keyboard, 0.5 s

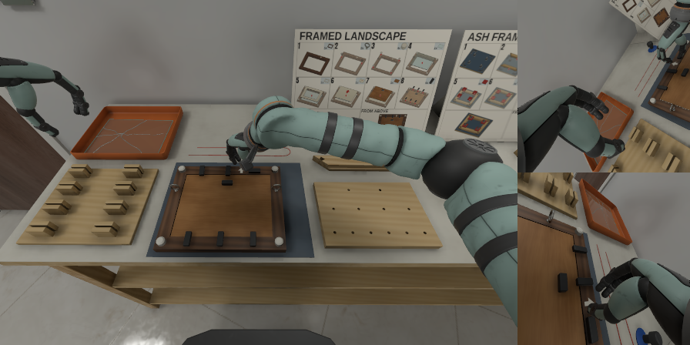R -47 422 375, -1 100 0, -71 -1 71, 20, tips 13 23 104, 18 55 105, 3 56 105. L -319 228 301, 0 100 0, -30 1 -95, 44, tips 12 -11 104, 18 -68 105, 3 -68 105. Base. Head 0 41. Camera 1330, 0 77 63, 100 0 0

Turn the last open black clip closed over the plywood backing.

R> d30 f9 e39 L> x1
